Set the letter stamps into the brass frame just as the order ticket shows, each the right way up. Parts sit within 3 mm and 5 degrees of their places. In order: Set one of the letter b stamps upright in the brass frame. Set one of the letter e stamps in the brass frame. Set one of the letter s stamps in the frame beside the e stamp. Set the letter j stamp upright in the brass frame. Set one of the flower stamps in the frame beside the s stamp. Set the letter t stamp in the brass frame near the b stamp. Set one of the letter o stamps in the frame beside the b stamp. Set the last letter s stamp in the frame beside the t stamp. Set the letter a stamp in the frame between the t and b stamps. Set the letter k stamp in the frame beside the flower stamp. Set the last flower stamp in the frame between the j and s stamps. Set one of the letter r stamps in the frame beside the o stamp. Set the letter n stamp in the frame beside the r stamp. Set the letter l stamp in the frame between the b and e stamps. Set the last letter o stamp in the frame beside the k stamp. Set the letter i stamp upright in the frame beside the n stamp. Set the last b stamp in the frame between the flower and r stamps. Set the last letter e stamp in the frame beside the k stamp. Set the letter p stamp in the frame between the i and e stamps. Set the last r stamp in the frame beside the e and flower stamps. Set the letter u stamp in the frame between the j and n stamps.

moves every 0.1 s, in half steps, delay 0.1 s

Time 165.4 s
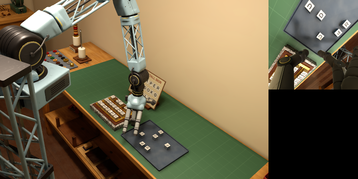C534 R526751533498600496456496410029t500473676i530625657m500525678r470621660e496571554

R536524393500572500500r500503497
R532524407500562500500
R525522426500550500500
R517516455500530500500r500503497
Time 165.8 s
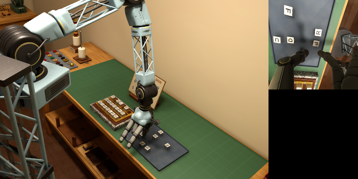C534 R532755515497600498424496435029t500473676i530625657m500525678r470620661e508577543

R507510481500514500500
R503504495
Rr500503497
hold
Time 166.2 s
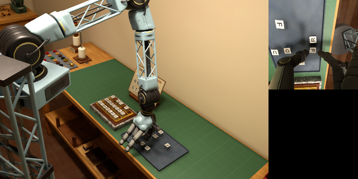C534 R533757512497600498420496440029t500473676i530625657m500525678r470618663e510578541

Rr500503497
R499502502r500503497
R499516502
R497528501
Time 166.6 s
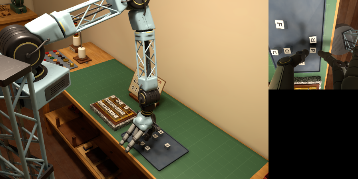C534 R533759513497600498420496440029t500473676i530625657m500525678r470616665e511580541

R497528501
R500520500r500506495e501522507
R502510501e498516508
Re498504504
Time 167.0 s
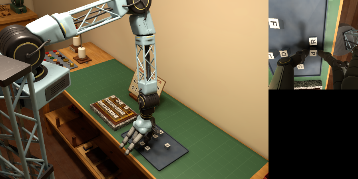C534 R533763513497600498420496440029t500473676i530625657m500525678r470617664e511584542

Rr500505496
Rr500505496
Rt500503500m500497500r500506494
R498500499t500506500m500494500
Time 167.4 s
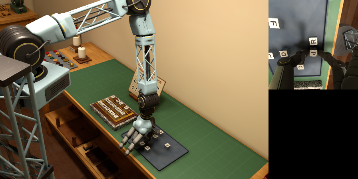C534 R533763513497600498420496440028t500473676i530625657m500525678r470621660e511584542

hold
Rt500502499m500498499
Rt500503498i500497503m500495498r500503497
R500500500i500493506r500501499
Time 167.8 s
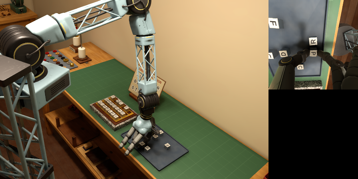C534 R533763513497600498420496440021t500477676i530625657m500521678r470619662e512584541

Rt500504499m500494498r500499500
hold
R500496500i500495504r500501499
R500488500i500494504r500503498
